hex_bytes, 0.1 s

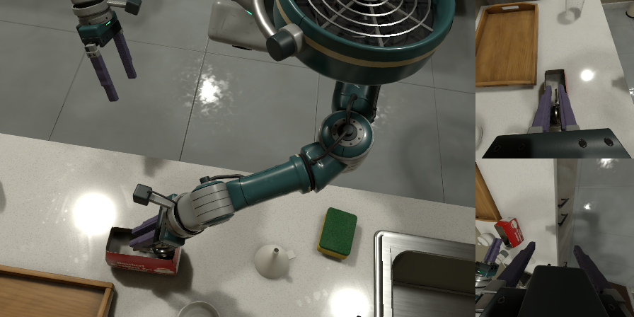R -185 770 622, 26 89 -38, 26 31 91, 80. L -128 833 315, -59 81 6, 10 0 99, 13. Camera 1854, 6 86 51, 100 -7 0

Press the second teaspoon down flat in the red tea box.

8008008008008008000008057FC7F6800800800D79
